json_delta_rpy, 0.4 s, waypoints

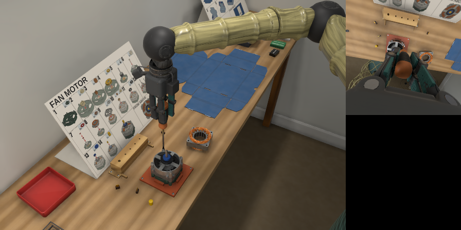R 673 -316 244, -1 -1 -100, -11 -99 1, 27. Camera 277 323 921, 36 -64 -68, -87 -50 0

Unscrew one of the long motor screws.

{"arm": {"position": {"x": 0.6, "y": 0.1, "z": 10.4}, "rotation": {"roll": 0.3, "pitch": -0.3, "yaw": 4.8}, "grip": 0.00}}
